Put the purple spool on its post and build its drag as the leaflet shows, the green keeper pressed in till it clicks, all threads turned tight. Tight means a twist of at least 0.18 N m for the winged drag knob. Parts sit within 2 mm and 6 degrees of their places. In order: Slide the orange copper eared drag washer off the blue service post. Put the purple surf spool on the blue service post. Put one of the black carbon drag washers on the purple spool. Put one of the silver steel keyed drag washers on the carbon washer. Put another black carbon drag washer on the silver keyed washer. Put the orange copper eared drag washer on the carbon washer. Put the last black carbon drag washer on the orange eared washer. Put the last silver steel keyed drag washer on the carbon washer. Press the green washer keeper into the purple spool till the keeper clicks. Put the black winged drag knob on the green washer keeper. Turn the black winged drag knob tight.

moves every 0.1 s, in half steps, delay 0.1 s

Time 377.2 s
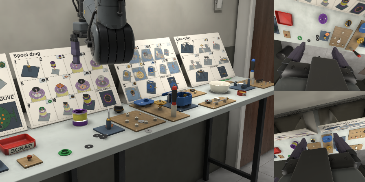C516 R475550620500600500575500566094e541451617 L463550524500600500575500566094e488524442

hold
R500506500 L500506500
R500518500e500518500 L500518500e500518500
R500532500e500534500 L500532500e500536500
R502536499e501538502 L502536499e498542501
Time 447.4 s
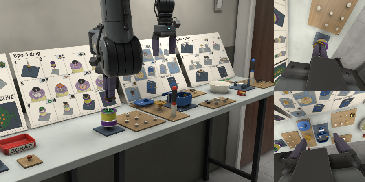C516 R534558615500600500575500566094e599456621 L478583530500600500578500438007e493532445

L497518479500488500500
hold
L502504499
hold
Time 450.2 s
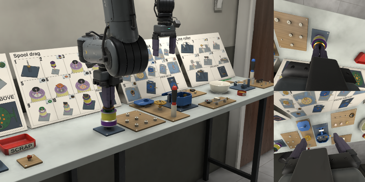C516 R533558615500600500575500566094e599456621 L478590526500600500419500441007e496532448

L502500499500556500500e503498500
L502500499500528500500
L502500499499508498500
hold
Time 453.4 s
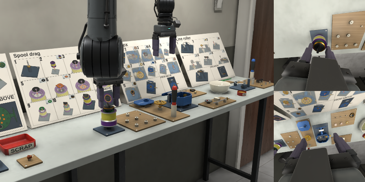C516 R534558615500600500575500566094e599456621 L478590526500600500585500552046e483531436

L500500500500384500500
L500500500498384501500
L500500500498384501500
L500500500500384500500
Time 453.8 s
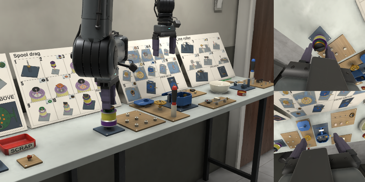C516 R534558615500600500575500566094e599456621 L478590526500600500513500599046e479531438

L502500499500384500500
L500500500500384500500
L498500501500384500500
L500500500500384500478
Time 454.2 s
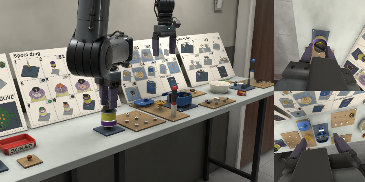C516 R534558615500600500575500566094e599456621 L478590526500600500430500572046e475532442

L500500500498384501500
L500500500498388501500e488500513
L498500501500408500500
L502500499500434500460e503500500
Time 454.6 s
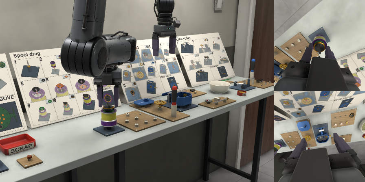C516 R533558616500600500575500566094e599456621 L478590526500600500400500495037e471532446

L500500500500464500470
hold
hold
L501500502500506500500
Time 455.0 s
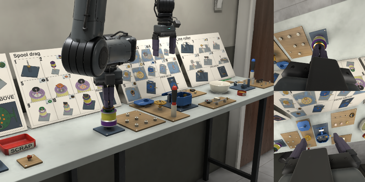C516 R534558615500600500575500566094e599456621 L478590526500600500404500472007e472532446

L501500502500526500500
L501500502500552500500
L501500502500582500500
L503500500500606500500
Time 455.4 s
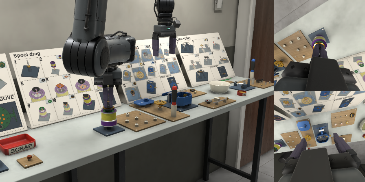C516 R533558615500600500575500566094e599456621 L477590526500600500400500500007e473532445

L503500500500616500500
L503500500499616498500
L503500500499616498500
L504500499500618500500
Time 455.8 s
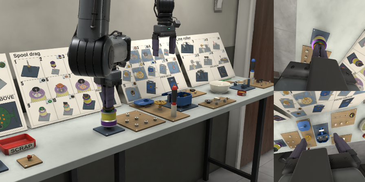C516 R533558615500600500575500566094e599456621 L477590526500600500436500577007e476531440

L504500499499618498500
L504500499499618498500
L504500499499616498500
L506500498499616498500
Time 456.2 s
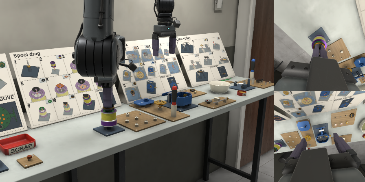C516 R533558615500600500575500566094e599456621 L477590526500600500520500598007e480530437

L505500496499618498500
L505500496499618498500
L505500496499618498500
L503500495500616500500
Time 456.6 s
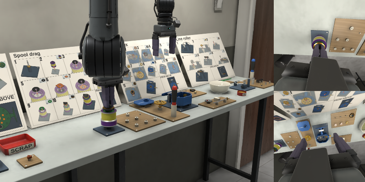C516 R533558616500600500575500566094e599456621 L477591526500600500589500545007e484530436

L503500495498616501500
L502500496498616501500
L502500496500618500500
L500500494498618501500
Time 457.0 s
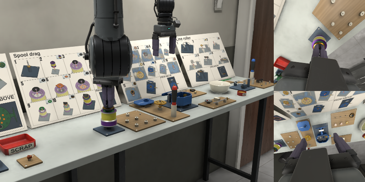C516 R533558616500600500575500566094e599456621 L478591526500600501591500459007e487530437

L500500494498616501500
L499500496498616501500
L499500496498618501500
L499500496498618501500
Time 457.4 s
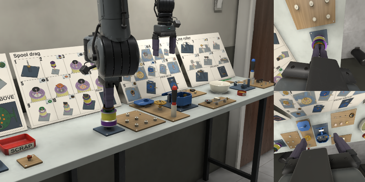C516 R534558616500600500575500566094e599456621 L478591526500600501525501403007e491531440

L499500498498616501500
L499500498498616501500
L499500498500616500500
L499500498500612500500e508502512
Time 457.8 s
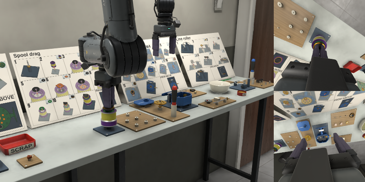C516 R534558615500600500575500566094e599456621 L478591526501600500440500420007e495531446

L500500500500592500500e499502498
L500500500500566500500
L500500500500536500500
hold
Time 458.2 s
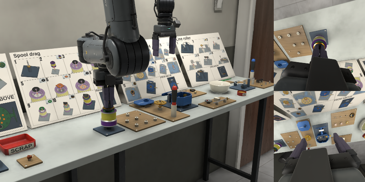C516 R533558615500600500575500566094e599456621 L478591526500600500405500470007e496532448

hold
L501500502500500500539
hold
hold
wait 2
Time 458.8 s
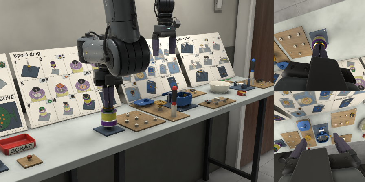C516 R533558615500600500575500566094e599456621 L478591526500600500404500472007e497532448

L500500500
hold
hold
L500500500500496500500
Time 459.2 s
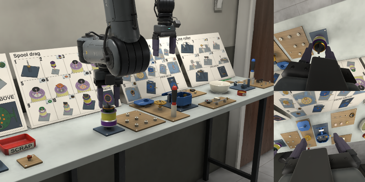C516 R534558615500600500575500566094e599456621 L478591526500600500404500472046e497532448

L500500500500474500500
L500500500500448500500
L499500498500418500500
L500500500500394500500
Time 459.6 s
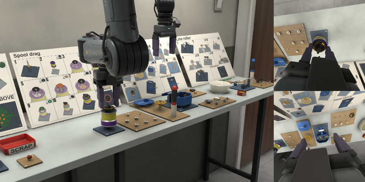C516 R534558615500600500575500566094e599456621 L478591526501600500412500453046e496532447

L500500500501386502500
L500500500501384502500
L499500498500384500500
L502500499500384500500
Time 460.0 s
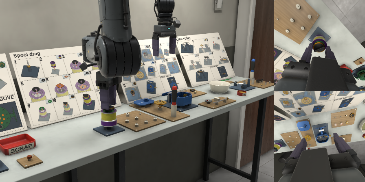C516 R534558615500600500575500566094e599456621 L478591526500600500476500403046e491531441

L503500500500384500500
L500500500500384500500
L498500501500384500500
L498500501500384500500
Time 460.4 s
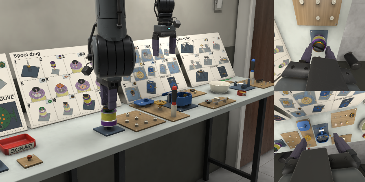C516 R534558615500600500575500566094e599456621 L478591526500600500561500421046e488531437

L500500500500382500500
L500500500500382500500
L500498500500384500500
L500500500498384501500
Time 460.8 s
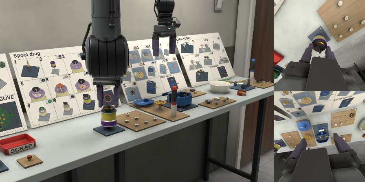C516 R534558615500600500575500566094e599456621 L478591526500600500600500499046e485530436

L500500500498384501500
L500500500500384500500
L500500500500384500500
L500500500500384500500
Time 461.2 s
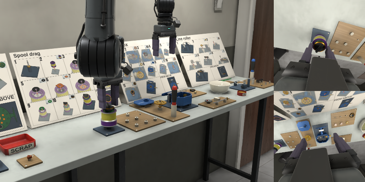C516 R534558615500600500575500566094e599456621 L478591526500600500564500577046e481531436

L500500500500384500500
L500500500498384501500
L500500500498382501500
L498500501500384500500
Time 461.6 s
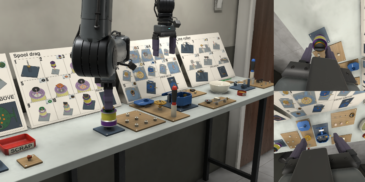C516 R534558615500600500575500566094e599456621 L478591526500600500479500598046e477531439

L500500500500384500500e478504527
L502500499500384500478
L498500501498384501500e482502519
L500500500498388501500e491500508
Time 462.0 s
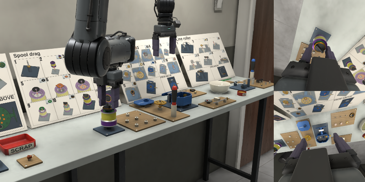C516 R534558615500600500575500566094e599456621 L478591526500600500411500545046e473532445

L500500500500408500500
L500500500500434500460e500500503
L500500500500464500473
hold
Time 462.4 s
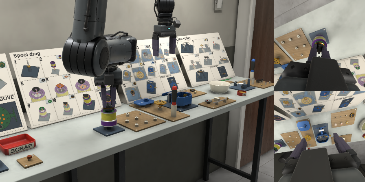C516 R534558615500600500575500566094e599456621 L478591526500600500403500477013e472532446

hold
L502500499500506500500
L502500499500526500500
L502502499500552500500
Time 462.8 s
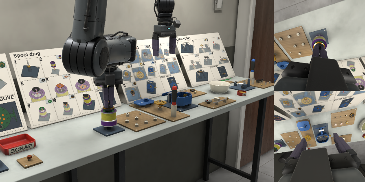C516 R533558615500600500575500566094e599456621 L477591526500600500404500473007e472532446

L502502499500582500500
L502502499500606500500
L502502499500616500500
L502500499500618500500
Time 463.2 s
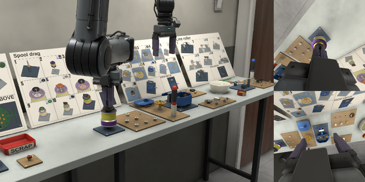C516 R533558615500600500575500566094e599456621 L477591526500600500405500531007e475531442

L502500499500618500500
L503500497500618500500
L503500497500618500500
L503500497499618498500
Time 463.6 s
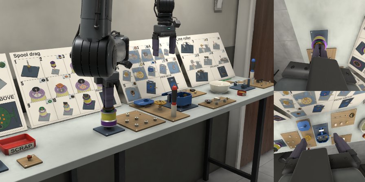C516 R533558616500600500575500566094e599456621 L477591526500600500464500593007e479531438

L503500497499618498500
L503500497500618500500
L503500497500618500500
L503500497500618500500
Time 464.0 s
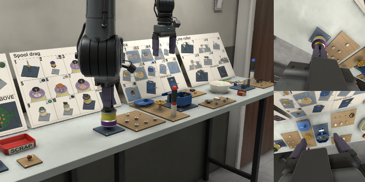C516 R533558616500600500575500566094e599456621 L477591526500600500551500586007e482530436

L503500497500618500500
L503500497500618500500
L502500496500620500500
L502500496500620500500
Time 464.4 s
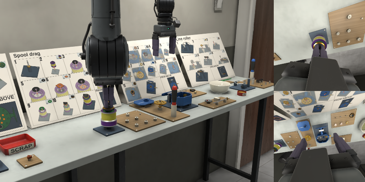C516 R533558616500600500575500566094e599456621 L477591526500600500599500515007e486530436

L502500496500618500500
L502500496500618500500
L500500497500618500500
L500500497500618500500
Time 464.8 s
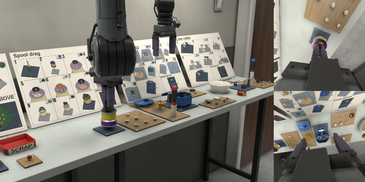C516 R533558616500600500575500566094e599456621 L478591526500600500573500431007e490531438

L500500497500618500500
L500500497500618500500
L500500497500618500500
L500500497500616500500
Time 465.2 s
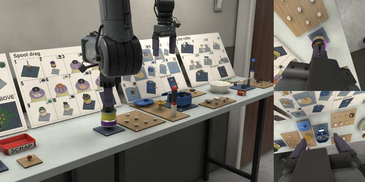C516 R534558616500600500575500566094e599456621 L478591526500600500491500400007e493531443

L500500497500616500500
L502500499500612500500e508502512
L502500499500592500500e499500498
L502500499500566500500
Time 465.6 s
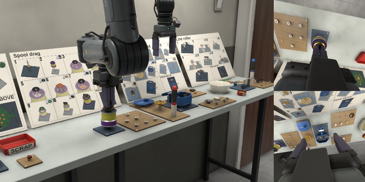C516 R533558616500600500575500566094e599456621 L478591526500600500417500444007e496532448

L502500499500536500500
hold
hold
L502500499500498500539
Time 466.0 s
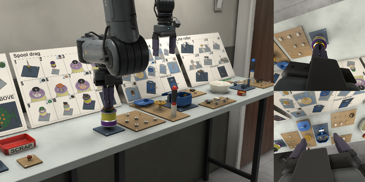C516 R533558615500600500575500566094e599456621 L478591526500600500404500473007e496532448

hold
hold
hold
hold
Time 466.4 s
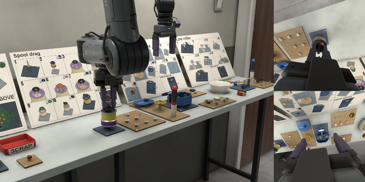C516 R534558615500600500575500566094e599456621 L478591526500600500404500472031e496532448

hold
L498500501500496500500
L500500500500476500500
L500500500500448500500
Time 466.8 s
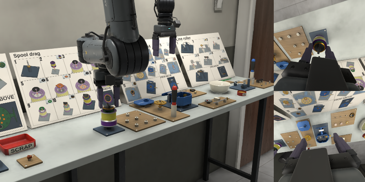C516 R534558615500600500575500566094e599456621 L478591526500600500405500469046e496532448

L500500500500416500500
L500500500500394500500
L500500500500386500500
L500500500501384502500
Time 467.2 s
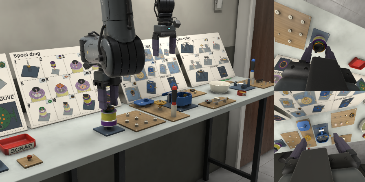C516 R534558615500600500575500566094e599456621 L478591526500600500446500416046e494531444

L500500500501384502500
L500500500500384500500
L500500500500384500500
L500500500500382500500
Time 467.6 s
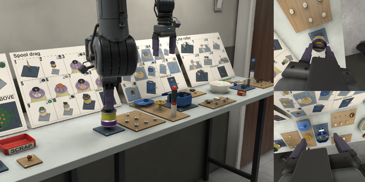C516 R534558615500600500575500566094e599456621 L478591526500600500531500405046e490531439

L500500500500382500500
L500500500500384500500
L500500500501384502500
L500500500500384500500
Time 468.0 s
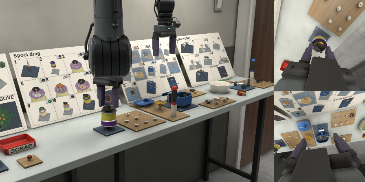C516 R534558615500600500575500566094e599456621 L478591526500600500594500466046e487530436

L500500500500384500500
L501500502500384500500
L500500500500384500500
L500500500500384500500
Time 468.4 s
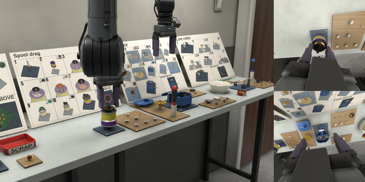C516 R534558615500600500575500566094e599456621 L478591526500600500585500552046e483530436

L499500498498384501500
L500500500498384501500
L500500500500384500500
L500500500500384500500
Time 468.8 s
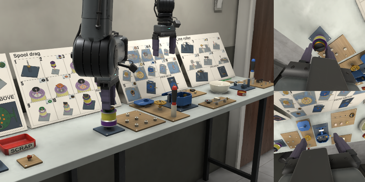C516 R533558615500600500575500566094e599456621 L478591526500600500513500599046e479531438

L500500500500382500500e479504524
L498500501500384500500
L500500500500384500500
L502500499500384500478
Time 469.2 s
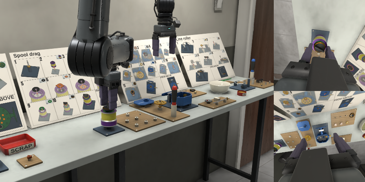C516 R534558615500600500575500566094e599456621 L478591526500600500431500572046e476532442

L500500500498384501500e482502519
L498500501498388501500e489500509
L500500500500408500500e497500500
L500500500500434500460
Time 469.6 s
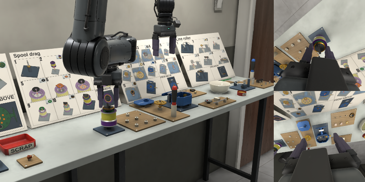C516 R534558615500600500575500566094e599456621 L478591526500600500400500495036e472532446

L500500500500464500471
L498500501500488500500
hold
L501500502500506500500
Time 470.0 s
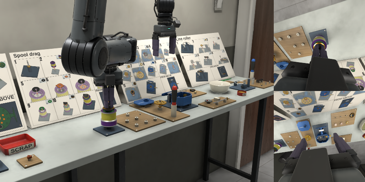C516 R533558615500600500575500566094e599456621 L478591526500600500404500471007e472532446

L501500502500526500500
L501500502500552500500
L501500502500582500500
L501500502500606500500
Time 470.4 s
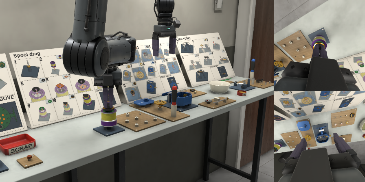C516 R533558615500600500575500566094e599456621 L477591526500600500400500500007e473532445

L503500500500616500500
L503500500499616498500
L503500500499618498500
L504500499500618500500
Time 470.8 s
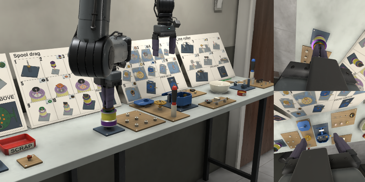C516 R533558615500600500575500566094e599456621 L477591526500600500436500577007e477531440

L504500499500618500500
L504500499499616498500
L506500498499616498500
L506500498499618498500
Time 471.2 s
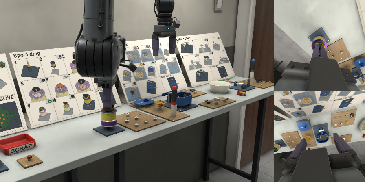C516 R533558615500600500575500566094e599456621 L477591526500600500520500598007e480531437

L505500496499618498500
L505500496499618498500
L505500496498618501500
L503500495498616501500
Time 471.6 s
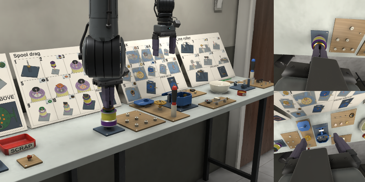C516 R533558616500600500575500566094e599456621 L477591526500600500589500545007e484530436

L503500495499616498500
L503500495499618498500
L500498494498618501500
L500498494498616501500
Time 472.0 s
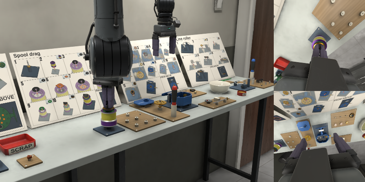C516 R534558616500600500575500566094e599456621 L478591526500600501591500458007e487531437

L500498494498616501500
L499498496498618501500
L499498496498618501500
L497498497498616501500
